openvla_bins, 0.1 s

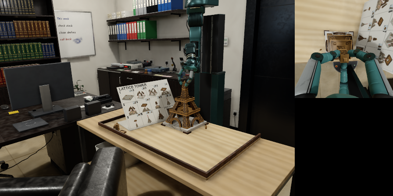R 241 -91 1441, -25 95 17, -25 -23 94, 22, tips 0 -20 152, 17 10 151, -16 9 152. Base. Camera 594, -4 -96 -26

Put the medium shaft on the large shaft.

128 129 128 128 128 128 13 128 128 128 128 128 128 128 128 128 128 128 128
